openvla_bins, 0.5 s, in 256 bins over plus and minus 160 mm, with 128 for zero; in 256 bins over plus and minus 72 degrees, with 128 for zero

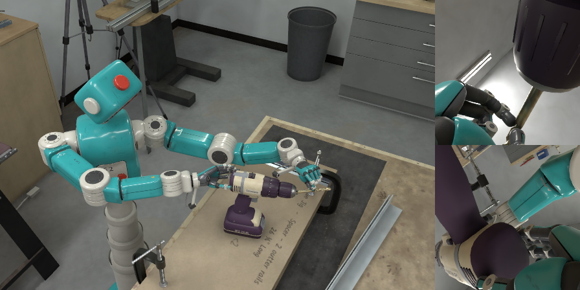R 38 106 1228, 88 22 -42, 47 -49 73, 48, tips 13 20 84, 14 77 79, 3 77 82, -8 72 80, -19 66 68. L 261 125 1206, 39 89 -23, -6 28 96, 0, tips 11 -22 72, 12 -35 72, 4 -29 44, -6 -27 40, -13 -24 37. Camera 2007, 0 -77 -64

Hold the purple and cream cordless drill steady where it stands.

128 128 128 128 128 128 132 128 128 128 128 128 128 128 128 128 128 128 128 128 128 128 124 128 128 128 130 131 0 128 128 128 128 128 128 128 128 128 128 128 128 128 128 128
